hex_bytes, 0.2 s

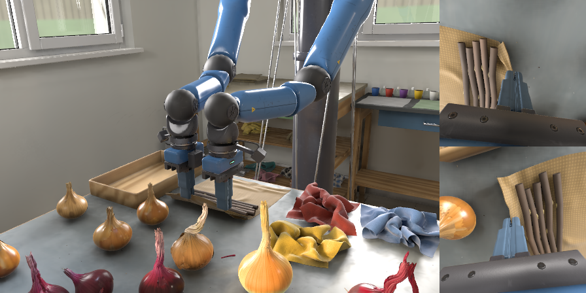R -96 405 880, 0 100 0, 60 0 80, 2. L -3 404 810, 0 100 0, -60 0 -80, 2. Base. Camera 452, -1 31 95, 100 3 0

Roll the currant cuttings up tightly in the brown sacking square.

8037E2801800800800F838008217FE800800800F87800800800
